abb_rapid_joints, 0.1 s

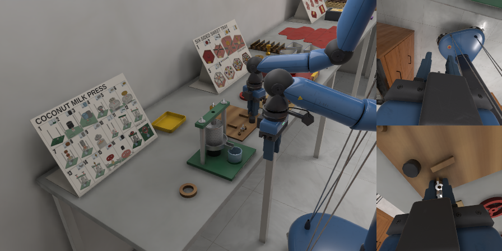R joints 14 5 75 0 -80 -63, 442 -307 22, 0 0 -100, 75 -66 0, 17. L joints -3 -8 118 0 -110 -20, 380 200 182, 0 0 -100, -40 -92 0, 34. Torso joints 831. Base. Camera 436 1015 788, 19 -82 -54, -98 -19 -6
T_ROB_R: MoveAbsJ [14.1,5.0,75.0,-0.1,-80.2,-62.7], vmax, fine, tool0;
T_ROB_R: g_MoveTo 16.8;
T_ROB_L: MoveAbsJ [-3.1,-7.6,117.8,-0.2,-110.0,-20.3], vmax, fine, tool0;
T_ROB_L: g_MoveTo 34.2;
Set_torso [831.3];
Set_base [0.0,0.0,0.0];

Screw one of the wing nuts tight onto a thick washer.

T_ROB_R: MoveAbsJ [14.0,4.6,76.7,-0.1,-81.6,-62.6], vmax, fine, tool0;
T_ROB_R: g_MoveTo 7.5;
Set_base [0.1,-0.1,0.0];
